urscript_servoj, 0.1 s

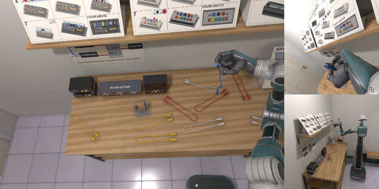R joints -46 46 120 122 89 -81 83, 207 -536 618, 93 25 -26, 26 -97 -1, 1, tips 17 34 106, 19 56 108, 6 45 62, -10 43 55, -22 42 51. Torso joints 856. Base. Camera 413 -123 1276, 10 -41 -91, -99 -3 -10
servoj([-0.8023, 0.8093, 2.1026, 2.1333, 1.5539, -1.4137, 1.4427])
rq_move(253)
set_thumb([0.017, 0.034, 0.106])
set_index([0.019, 0.056, 0.108])
set_middle([0.006, 0.045, 0.062])
set_ring([-0.010, 0.043, 0.055])
set_little([-0.022, 0.042, 0.051])
set_torso([0.856])
set_base([0.000, 0.000, 0.0000])

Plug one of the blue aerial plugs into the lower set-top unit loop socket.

servoj([-0.8027, 0.8098, 2.1038, 2.1335, 1.5542, -1.4146, 1.4434])
rq_move(254)
set_thumb([0.018, 0.040, 0.104])
set_index([0.020, 0.050, 0.105])
set_middle([0.006, 0.044, 0.063])
set_base([0.042, 0.011, -0.0177])
